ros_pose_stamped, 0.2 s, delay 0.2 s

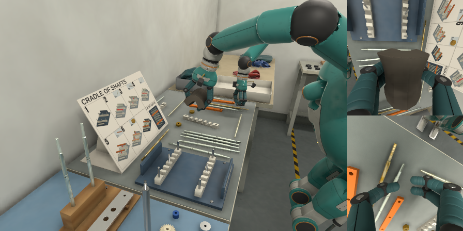R 466 -219 45, 2 11 -99, -48 87 9, 20, tips 0 -19 130, 12 18 130, -12 18 130. L 579 260 217, 27 0 -96, 96 0 27, 27, tips 0 23 146, 12 -21 147, -12 -20 147. Base. Camera 357 1034 554, 34 -84 -43, -93 -38 1
right_pose: {position: {x: 0.4660, y: -0.2193, z: 0.0452}, orientation: {x: -0.248, y: 0.967, z: 0.052, w: 0.022}}
right_gripper: {position: 0.0199}
right_thumb: {thumb_x: 0.0000, thumb_y: -0.0192, thumb_z: 0.1297}
right_index: {index_x: 0.0115, index_y: 0.0179, index_z: 0.1303}
right_middle: {middle_x: -0.0115, middle_y: 0.0177, middle_z: 0.1304}
left_pose: {position: {x: 0.5790, y: 0.2599, z: 0.2168}, orientation: {x: 0.702, y: 0.699, z: 0.094, w: 0.096}}
left_gripper: {position: 0.0266}
left_thumb: {thumb_x: 0.0000, thumb_y: 0.0233, thumb_z: 0.1458}
left_index: {index_x: 0.0115, index_y: -0.0209, index_z: 0.1469}
left_middle: {middle_x: -0.0115, middle_y: -0.0200, middle_z: 0.1469}
base: {forward: 0.0000, left: 0.0000, turn_left: 0.000}

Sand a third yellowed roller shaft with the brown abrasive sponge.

right_pose: {position: {x: 0.4795, y: -0.2702, z: 0.0529}, orientation: {x: -0.009, y: 0.997, z: 0.083, w: 0.009}}
right_gripper: {position: 0.0200}
right_thumb: {thumb_x: 0.0000, thumb_y: -0.0193, thumb_z: 0.1297}
right_index: {index_x: 0.0115, index_y: 0.0182, index_z: 0.1304}
right_middle: {middle_x: -0.0115, middle_y: 0.0186, middle_z: 0.1306}
left_pose: {position: {x: 0.5790, y: 0.2602, z: 0.2165}, orientation: {x: 0.702, y: 0.699, z: 0.094, w: 0.095}}
left_gripper: {position: 0.0231}
left_thumb: {thumb_x: 0.0000, thumb_y: 0.0209, thumb_z: 0.1455}
left_index: {index_x: 0.0115, index_y: -0.0189, index_z: 0.1465}
left_middle: {middle_x: -0.0115, middle_y: -0.0180, middle_z: 0.1462}
base: {forward: -0.0001, left: 0.0001, turn_left: 0.000}
